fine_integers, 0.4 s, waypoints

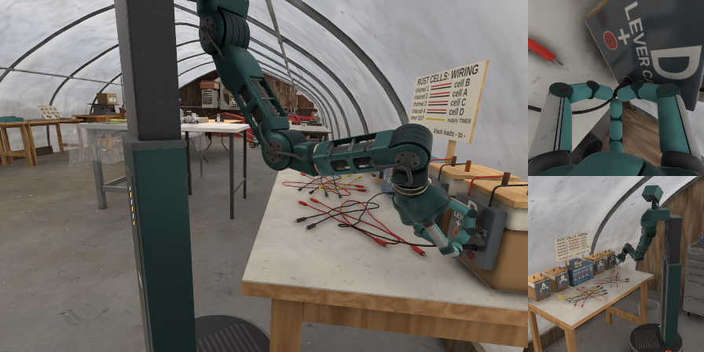R 350 -507 68, 47 -53 -71, -24 -85 47, 9, tips 0 -14 136, 10 6 134, -11 6 135. Base. Camera -233 -694 327, 52 81 -25, 84 -53 2
35008,-50661,6777,24880,-1333,7242,905,0,-1418,13571,995,575,13441,-1109,640,13499,0,0,0

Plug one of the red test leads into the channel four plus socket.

35064,-50634,6867,24859,-1320,7263,2565,0,-2182,13607,1732,1007,13690,-1842,1044,13626,-9,0,-2
